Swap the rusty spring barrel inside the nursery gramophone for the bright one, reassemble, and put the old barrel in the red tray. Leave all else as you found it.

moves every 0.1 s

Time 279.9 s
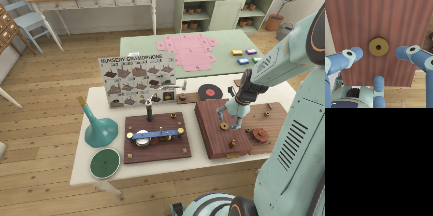C554 R580653346500600501593500463054t500465647i531517647m470517646e565521297 E492554

R499525500
R500527500500501500500
R500524500
R500517500
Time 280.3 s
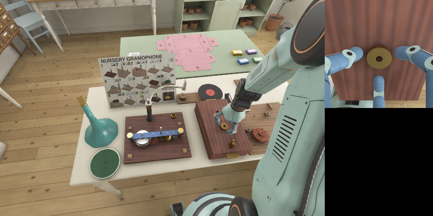C554 R580664346500600500592500461054t500465647i531517647m470517646e566527304 E492554

R500509500
R500503500
hold
hold
Rt500512500i489494500m510494500
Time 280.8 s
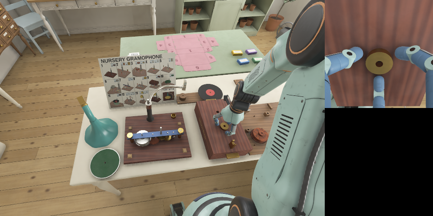C554 R580666346501600500592500461053t500465647i530517647m470517646e567528306 E492554

hold
Rt500512500i489494500m510494500
Rt500503499i496498499m504498499
Rt500514494i483490491m517490491
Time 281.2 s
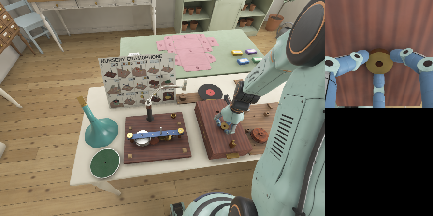C554 R580666346501600501592500461035t500475647i523513647m478513647e567528306 E492554

Rt500525486i470482479m530483480
Rt500530482i464479472m535480473
Ri465479473m534480474
Ri465479474m534481475
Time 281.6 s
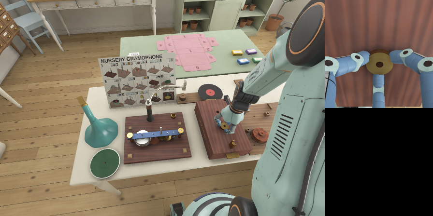C554 R580666346500600500592500461031t500477645i521513646m480511645e567528306 E492554

Rt500528484
Ri466478474m535484476
hold
hold
R500490500t500527485i467478475m535486477
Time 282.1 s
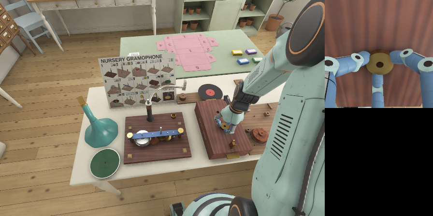C554 R580666346500600500592500461030t500478645i521513646m479509645e567528306 E492554

R500479500
R500471500t500526485i467478476m534486478
R497464500500499500500m532486479
R489463499500494501500
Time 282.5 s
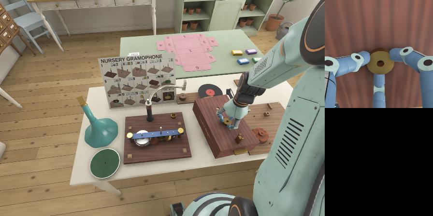C554 R579653346500600500593500463030t500478645i524511647m482511644e565522298 E492554

R479462498500489501500t500525486i465481475m529486481
R473464497501486500500
R470465497501485500500
R469467497500484500500i465482476m528486482
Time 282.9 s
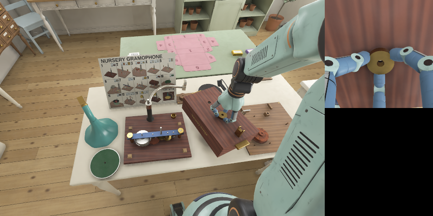C554 R567638345500600500599500483030t500478645i524511647m482511644e558514286 E492554

R468468498500482500500
R467468497500481501500
R466469497500480501500i464481475
R465470497500479501500
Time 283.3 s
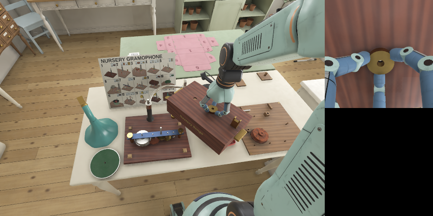C554 R552625343501600500599499513030t500478645i524512647m482511644e553510275 E492554

R465472497500479501500
R463472497500479501500
R462473496500479501500
R462475496500479501500
